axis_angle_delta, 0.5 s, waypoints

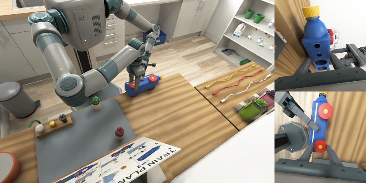R 516 -50 878, 0 0 -100, 91 -41 0, 55. L 519 30 827, 53 -85 0, 1 0 100, 69. Base. Camera 844 -518 1506, -34 54 -77, 79 60 7

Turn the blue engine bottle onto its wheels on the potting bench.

right position: -0.1 0.0 0.0; rotation: -0.64 0.75 0.13 0.2; gripper: 6.8
left position: 0.0 0.0 0.1; rotation: -0.30 -0.50 -0.82 0.7; gripper: 6.0
base: 0.0 0.0 0.0
